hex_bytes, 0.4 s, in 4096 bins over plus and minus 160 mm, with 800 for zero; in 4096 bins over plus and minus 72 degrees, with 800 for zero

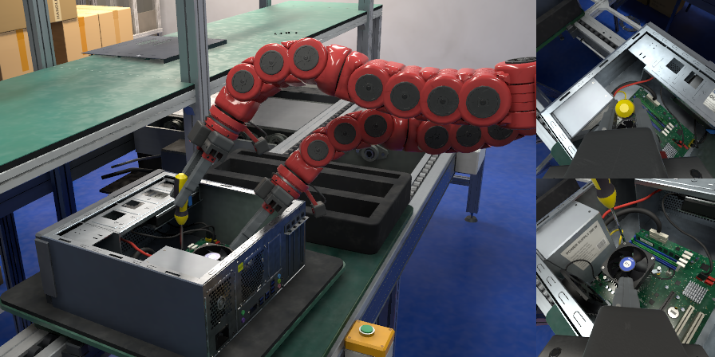R -67 566 1044, -65 70 -28, -12 26 96, 0. L -165 449 1014, -55 82 -17, -34 -3 94, 23. Camera 1518, -1 38 92, 100 1 0

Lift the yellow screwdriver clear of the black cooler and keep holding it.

8007F9804800800800FF68147F37D480080B800FFF
